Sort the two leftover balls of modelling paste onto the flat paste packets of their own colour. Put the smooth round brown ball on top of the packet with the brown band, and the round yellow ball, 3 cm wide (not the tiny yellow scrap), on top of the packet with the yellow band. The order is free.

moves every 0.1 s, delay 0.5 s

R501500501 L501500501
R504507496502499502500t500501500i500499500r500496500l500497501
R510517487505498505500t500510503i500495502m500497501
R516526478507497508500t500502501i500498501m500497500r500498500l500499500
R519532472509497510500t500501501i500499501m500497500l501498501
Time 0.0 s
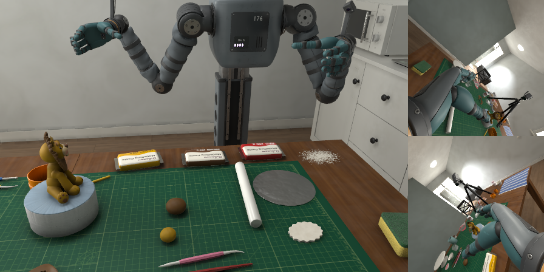C527 R428543485543511410410502457096t515488623i521606624m504606625r487607622l472604602e464596548 L565543443406499465465498594096t515512623i521394624m504394625r487393622l472396602e613596525

R521533469511496511500
R523532467511496511500t500499500
R524531465511496511500r500499500
R525529464511496511500
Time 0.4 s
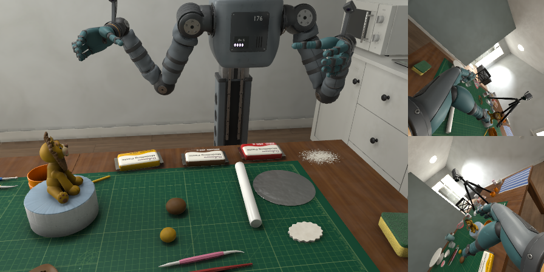C527 R431549481544518412411500455096t515493625i521603625m504605626r488603622l472601603e466597548 L566543443406499465465498594096t515512623i521394624m504394625r487393622l472396602e613596525

R526526463511496511500
R527524461511496511500e495501484
R527523460511497511500e492501479
R527521460511497511500e493501471
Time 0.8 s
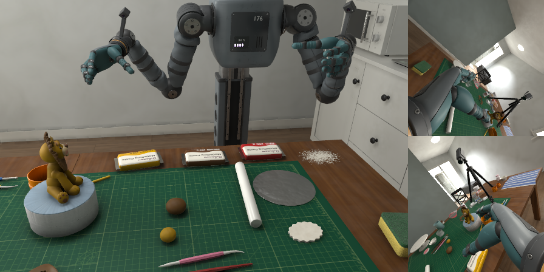C527 R439563468545536418414494450096t515492624i521602625m504603626r488603622l473600604e472600546 L566543443406499465465498594096t515512623i521394624m504394625r487393622l472396602e613596525

R527520459511496510500
R528518458511496510500
R529517457511496511500
R530515457510496511500
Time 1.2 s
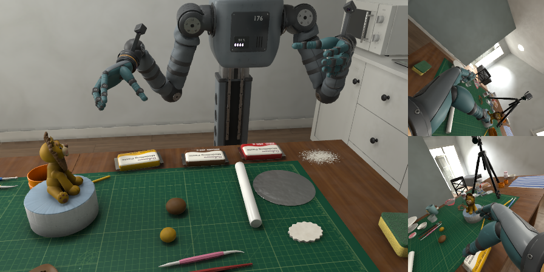C527 R450576451542557429419489443096t515491624i521602625m504603626r488603622l473599604e473601540 L566543443406499465465498594096t515512623i521394624m504394625r487393622l472396602e613596525

R530514457510496511500
R530514457511496511500
R529514457511496511500
R528515459510496510500
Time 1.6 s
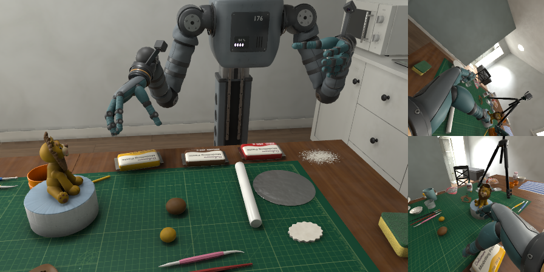C527 R464587430534576445425486435096t515491624i521602625m504603626r488603622l473599604e470600525 L566543443406499465465498594096t515512623i521394624m504394625r487393622l472396602e613596525

R523516467507497507500
R516517478503499503500 L500499502
R509513488501500501500
R504506496
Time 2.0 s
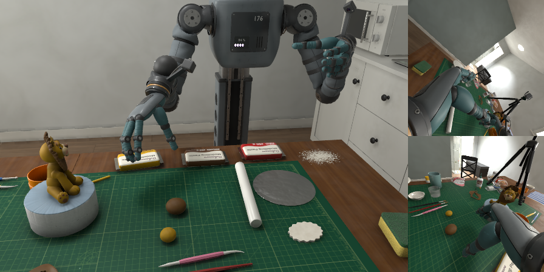C527 R476594411523589460432486428096t515491624i521602625m504603626r488603622l473599604e472596504 L566543443406499465465498594096t515512623i521394624m504394625r487393622l472396602e613596525

hold
hold
hold
hold
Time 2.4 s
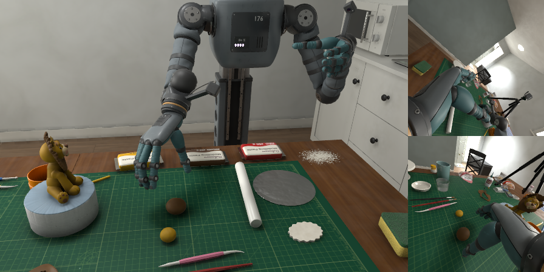C527 R485602398515594470436486425096t515491624i521602625m504603626r488603622l473599604e479590491 L566543443406499465465498594096t515512623i521394624m504394625r487393622l472396602e613596525

R500500502
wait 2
R500500501t500501500i500499500l499499501
R501508499t500507500i500493500m500494500r500494500l500481505
R503518497t500512500i500488500m500489500r500489500l500476505
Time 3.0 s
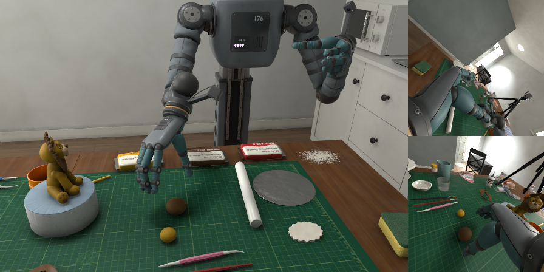C527 R485602397515594470436486425096t515491624i521602625m504603626r488603622l473599604e480590490 L566543443406499465465498594096t515512623i521394624m504394625r487393622l472396602e613596525

R504524496t500512500i500488500m500489500r500488500l500497502
R504525495t500512500i500489500m500488500r500488500l500504500
R503520496t500513500i500488500m500488500r500488500l500499499
R502513497t500512500i500488500m500488500r500488500l500489500
R501506499t500511500i500488500m500488500r500488500l500489500
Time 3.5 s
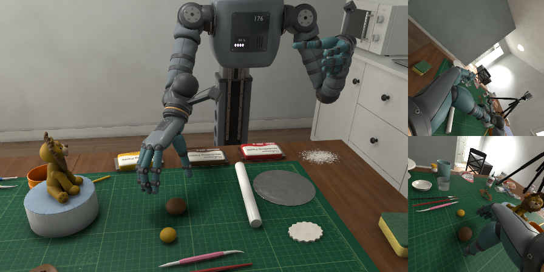C527 R485604397516594470436486425091t515494624i521599626m504601626r488601622l472594607e480590491 L566543443406499465465498594096t515512623i521394624m504394625r487393622l472396602e613596525

Rt500510500i500488500m500488500r500488500l500490500
Rt500509500i500495500m500494500r500495500l500496500
Rt500503500i500494500m500494500r500495500l500496500
Rt500502499i500496499m500497499r500494500l500495500
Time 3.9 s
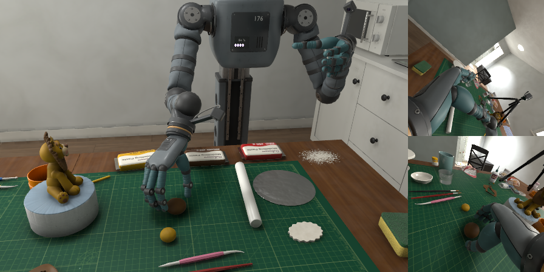C527 R487614395516594470436487425059t515510624i521583626m504585626r488585622l472585609e482592492 L566543443406499465465498594096t515512623i521394624m504394625r487393622l472396602e613596525

R500499501t500503499i500495499r500494500l500494500
R500494501i500495499m500497499r500496500
R500488501
R500481502
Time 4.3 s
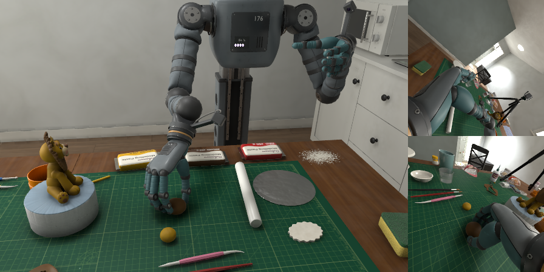C527 R487616394515594470436486425039t515519625i521573626m504573626r488571622l472572609e482592492 L566543443406499465465498594096t515512623i521394624m504394625r487393622l472396602e613596525

R500477504
R501477505
R501480506
R501488504
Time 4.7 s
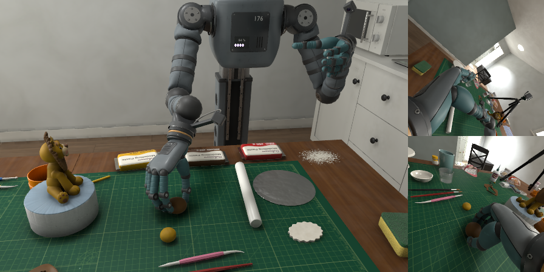C527 R487615394516594470436487425039t515517625i521571626m504572626r488565622l472567609e482592492 L566543443406499465465498594096t515512623i521394624m504394625r487393622l472396602e613596525

hold
hold
hold
R504497514e496504506
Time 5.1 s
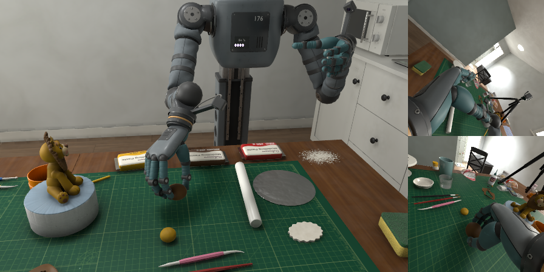C527 R487606395515594470436486425039t515517625i521570626m504571626r488564622l472566609e482590490 L566543443406499465465498594096t515512623i521394624m504394625r487393622l472396602e613596525

R508495528
R510494538
R512495543501500500500
R513497547
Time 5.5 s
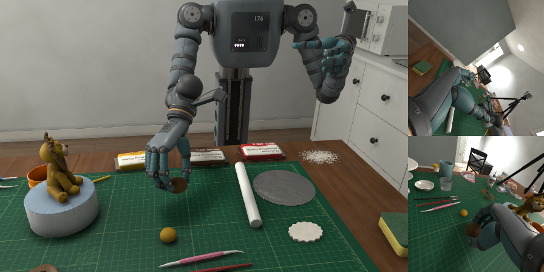C527 R487603396515594470436486425038t515517625i521570626m504571626r488564622l472566609e482590490 L566543443406499465465498594096t515512623i521394624m504394625r487393622l472396602e613596525

R514498549501500501500
R515499549
R514501549502500500500e500510528
R513504548
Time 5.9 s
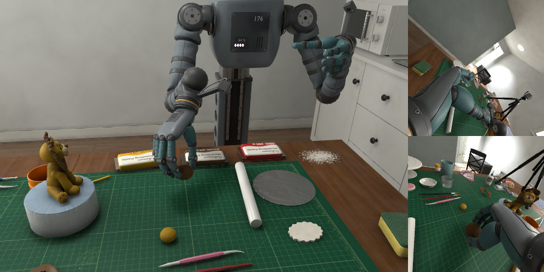C527 R491601409515594470436486425038t515517625i521570626m504571626r488564622l472566609e481594496 L566543443406499465465498594096t515512623i521394624m504394625r487393622l472396602e613596525

R512508543e495506529
R510513533e491503527
R506518523
R503517512
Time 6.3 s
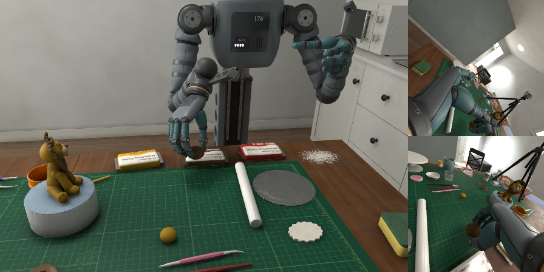C527 R498601430515594470436486425038t515517625i521570626m504571626r488564622l472566609e482600508 L566543443406499465465498594096t515512623i521394624m504394625r487393622l472396602e613596525

R501513505
R500508502
hold
hold
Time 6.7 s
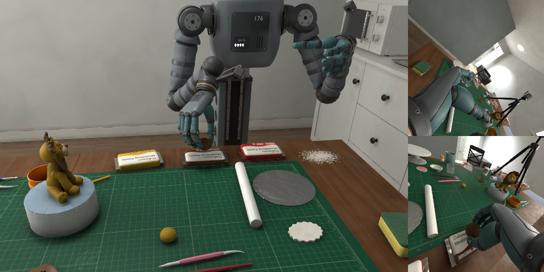C527 R503605446515595471436487425038t515517625i521570626m504571626r488564622l472566609e480603522 L566543443406499465465498594096t515512623i521394624m504394625r487393622l472396602e613596525

R499492500i500498500
R498484498t500499500i500504500m500505500r500508501l500507501
R495479490t500488501i500516501m500516501r500517502l499519501
R492477480t500481500i500524500m500521500r500529500l499526498
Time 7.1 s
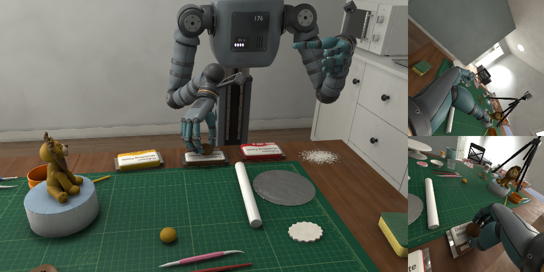C527 R503610448515595472436487425038t515517625i521570626m504571626r488564622l472566609e478603528 L566543443406499465465498594096t515512623i521394624m504394625r487393622l472396602e613596525

R489482468t500483499i500520499m500517499r500523499l499521496
R487488459m500510499r500514498l501512496
R486493455499501500500r500505499e498490467
R486496455m500502500e496489470
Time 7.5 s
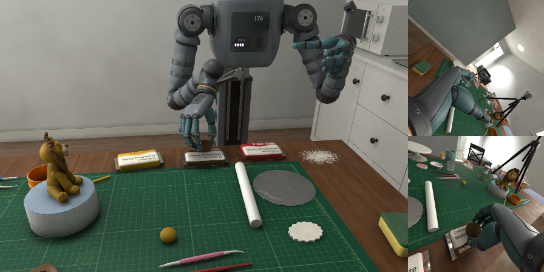C527 R503606447515595472436487424041t515517625i521573626m504574626r488569623l472571610e479603526 L566543443406499465465498594096t515512623i521394624m504394625r487393622l472396602e613596525

R486499455498500499500
R486500454
R486501454499501500500
R486502454499501500500
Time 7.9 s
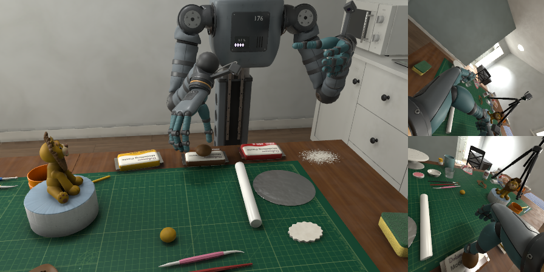C527 R498599432515595472436488424082t515498624i521595625m504595625r488595622l471596607e481601511 L566543443406499465465498594096t515512623i521394624m504394625r487393622l472396602e613596525

R487504455498501499500
R487504455
R488505457
R490507461
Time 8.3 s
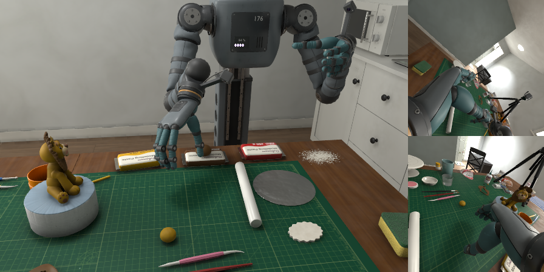C527 R491598411516594471435488425083t515497624i521596625m504596625r487596622l472597606e480595498 L566543443406499465465498594096t515512623i521394624m504394625r487393622l472396602e613596525

R493508469498501500500
R495507478
R497505489
hold
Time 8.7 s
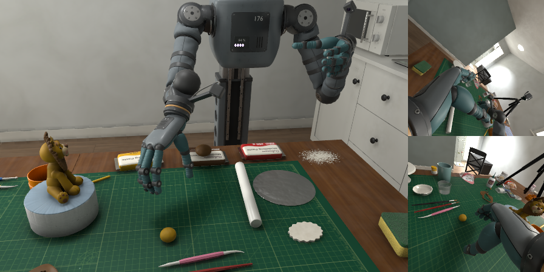C527 R486600390517594470434488426083t515497624i521596625m504596625r487596622l472597606e481587486 L566543443406499465465498594096t515512623i521394624m504394625r487393622l472396602e613596525

hold
hold
hold
R500499501
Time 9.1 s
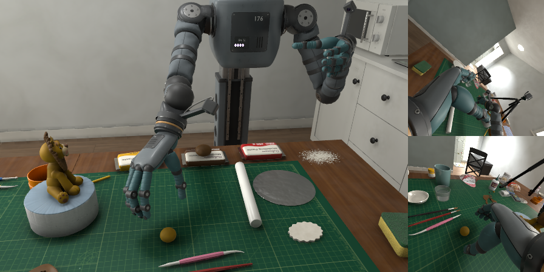C527 R483603377517594469434488426083t515497624i521596625m504596625r487596622l472597606e483578477 L566543443406499465465498594096t515512623i521394624m504394625r487393622l472396602e613596525

R501504499t500507500i500494500m500495500r500495500l501495502
R502513496t500513500i500488500m500489500r500489500l501490503
R502520493t500514500i500488500m500488500r500489500l500489502
R503523492t500513500i500488500m500488500r500489500l500489501
R504521493t500512500i500488500m500488500r500488500l500488500
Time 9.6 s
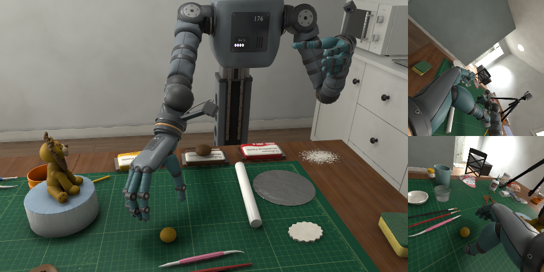C527 R482604377516594469434487426083t515497624i521596625m504596625r487596622l472597606e484577477 L566543443406499465465498594096t515512623i521394624m504394625r487393622l472396602e613596525

R503515496t500510500i500488500m500488500r500488500l500488500
R502508499t500509500i500488500m500488500r500488500l500488500
R500503501t500509500i500488500m500488500r500487500l500489500
Rt500509500i500495500m500494500r500494500l500495500
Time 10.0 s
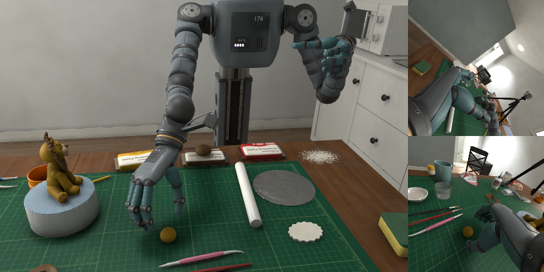C527 R483610374516594469434487426058t515510624i521584625m504584625r488585622l473585609e485576475 L566543443406499465465498594096t515512623i521394624m504394625r487393622l472396602e613596525

Rt500505500i500498500r500494500l500496500
Rt500501499i499497499m500497499r500493500l500494500
Rt500502499i499496499l500493500
R500496502
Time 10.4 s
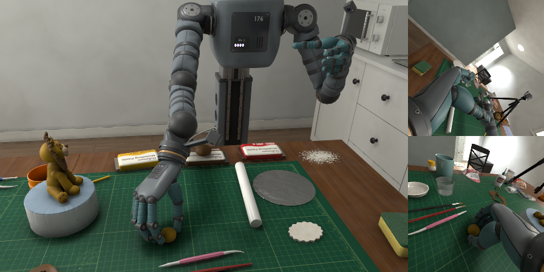C527 R484616372516594469434487426034t515522624i521570625m504571626r488572622l472572609e487573473 L566543443406499465465498594096t515512623i521394624m504394625r487393622l472396602e613596525

R500491502
R500484503i500497500
R499479504r500499500
R499477505
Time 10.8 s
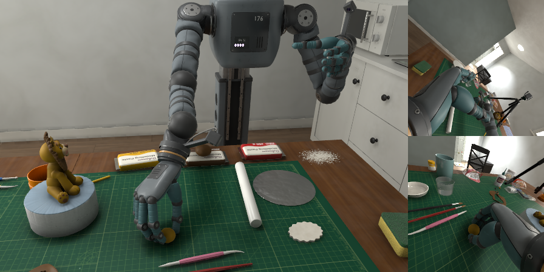C527 R484617372516594469434487426026t515524625i521565626m504566626r487560622l472562609e487573473 L566543443406499465465498594096t515512623i521394624m504394625r487393622l472396602e613596525

R499478506
R498484505m500497499
hold
R500498502
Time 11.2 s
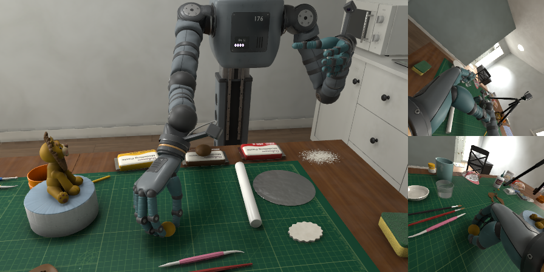C527 R484612372516594469434487426026t515524624i521564626m504565626r488558622l472559609e487573473 L566543443406499465465498594096t515512623i521394624m504394625r487393622l472396602e613596525

hold
hold
R500499501
R499499503
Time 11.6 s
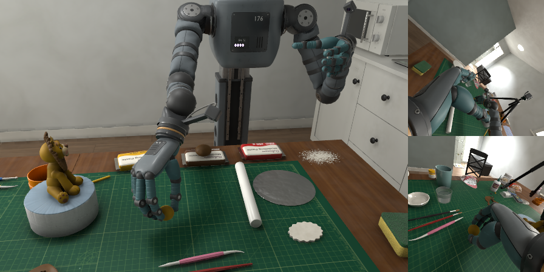C527 R484604374516594469434487426025t515524624i521564626m504564626r488557622l472559609e486574474 L566543443406499465465498594096t515512623i521394624m504394625r487393622l472396602e613596525

R495497513
R490496526500501501500e486519516
R487495536
R485495542501501501500
R483496545501501501500
R483497547501501501500
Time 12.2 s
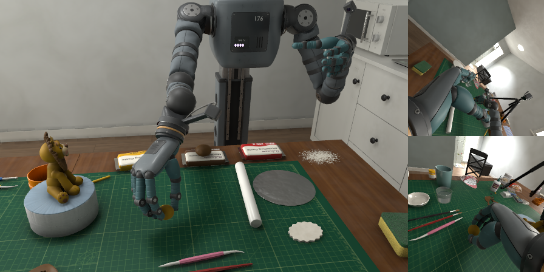C527 R484604374516594469434487426025t515523624i521564626m504564625r488557622l472559609e485575474 L566543443406499465465498594096t515512623i521394624m504394625r487393622l472396602e613596525

R482498548501501501500
R482499547501502501500
R483499547501502501500
R482500548501501501500e482509536
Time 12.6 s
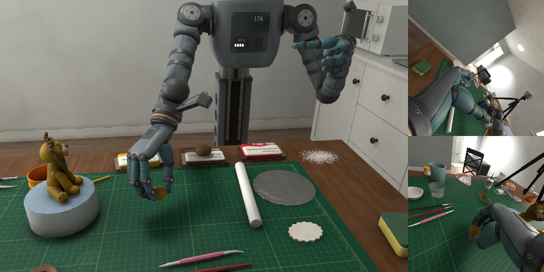C527 R478602388514594468433486427025t515524624i521563626m504564625r488557622l472559609e478585485 L566543443406499466466498594096t515512623i521394624m504394625r487393622l472396602e613596525

R482501548501501501500e482507539
R483503547501502501500e486505541
R483505545501502501500
R485508541501501501500
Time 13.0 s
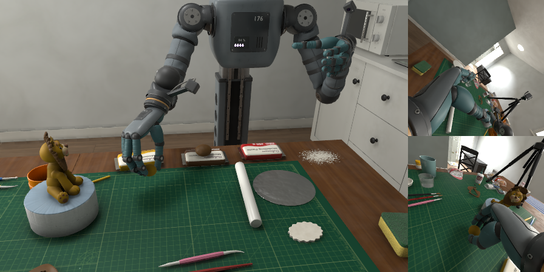C527 R470601409512594469431485429025t515524624i521563626m504564625r488557622l472559609e471593500 L566543443406499465466498594096t515512623i521394624m504394625r487393622l472396602e613596525

R488513532
R492516522
R495516512
R498513505
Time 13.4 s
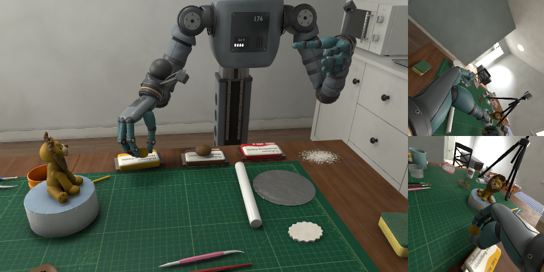C527 R463602430510595469430485430025t515524624i521563626m504564625r488557622l472559609e464597518 L566543443406499465466498594096t515512623i521394624m504394625r487393622l472396602e613596525

R500507502
hold
hold
R500492500m500499500
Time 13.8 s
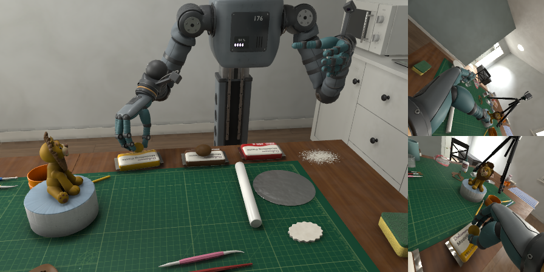C527 R457607444509595470430485431025t515524624i521563626m504564625r488557622l472559609e463598535 L566543443406499465465498594096t515512623i521394624m504394625r487393622l472396602e613596525

R500484499t500494502i500508502m500509502r499512503l499510502
R499476496t500477501i500526502m500526502r499531503l497527501
R497470493t501467499i500535500m500539500r500545499l500539495
R494466486t501474497i500531496r501533497l501527494
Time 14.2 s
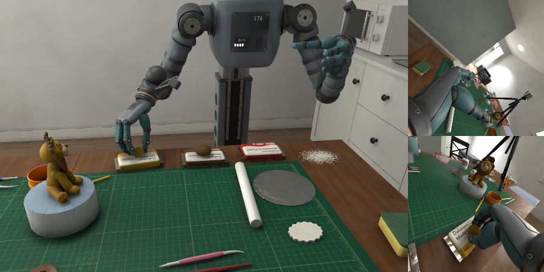C527 R457611445509595470430485431025t515524624i521563626m504564625r488557622l472559609e464598538 L566543443406499465465498594096t515512623i521394624m504394625r487393622l472396602e613596525

R491465478t500485497i500518496m501517497r501518497l502514494
R489469474r500507498l501508496
R489475473m500502499l500507496
R490482476e490485473
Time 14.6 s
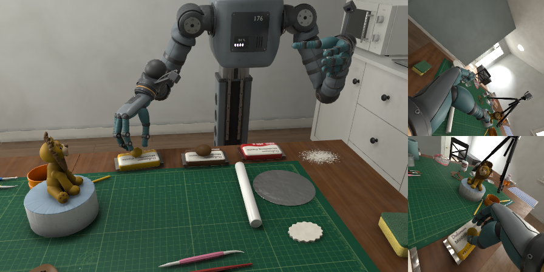C527 R457604444509595470430485431044t515516626i521574628m503575628r487571625l470571612e462597534 L566543443406499465465498594096t515512623i521394624m504394625r487393622l472396602e613596525

R492488482
R496493491
hold
hold
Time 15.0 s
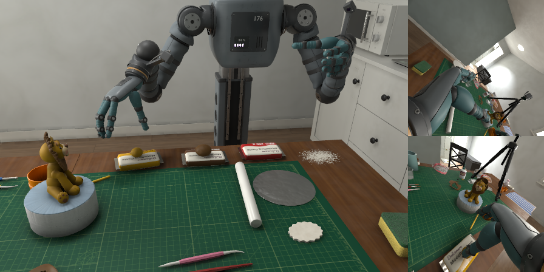C527 R453590435509595470429485431096t515489623i521604625m504606625r487605622l472599605e456592517 L566543443406499465465498594096t515512623i521394624m504394625r487393622l472396602e613596525

hold
hold
hold
hold
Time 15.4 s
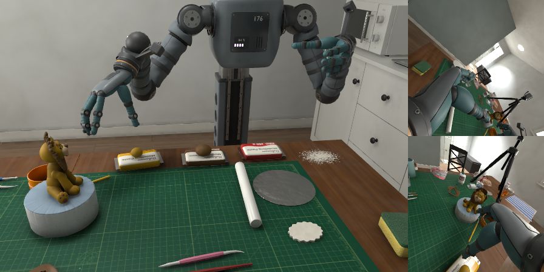C527 R449584427509595470430485431096t515488623i521605624m504606625r487607621l472602604e453587508 L566543443406499465465498594096t515512623i521394624m504394625r487393622l472396602e613596525

hold
hold
hold
hold
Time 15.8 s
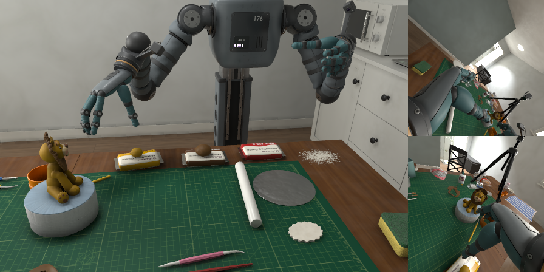C527 R449584427509595470430485431096t515488623i521605624m504606625r487607621l472602604e453587508 L566543443406499465465498594096t515512623i521394624m504394625r487393622l472396602e613596525

hold
hold
hold
hold
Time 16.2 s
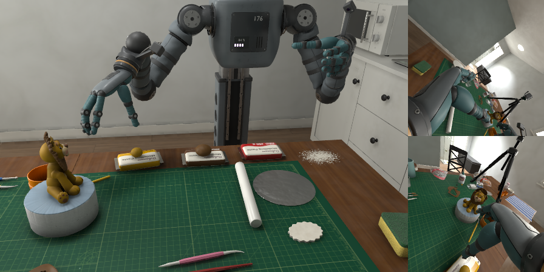C527 R449584427509595470430485431096t515488623i521605624m504606625r487607621l472602604e453587508 L566543443406499465465498594096t515512623i521394624m504394625r487393622l472396602e613596525

hold
hold
hold
hold
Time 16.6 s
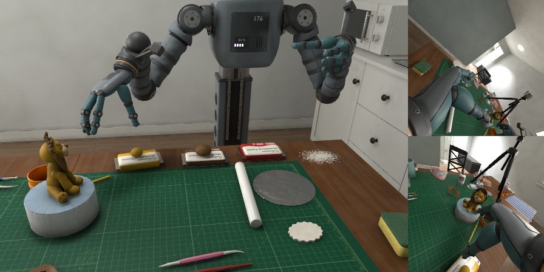C527 R449584427509595470430485431096t515488623i521605624m504606625r487607621l472602604e453588508 L566543443406499465465498594096t515512623i521394624m504394625r487393622l472396602e613596525

done
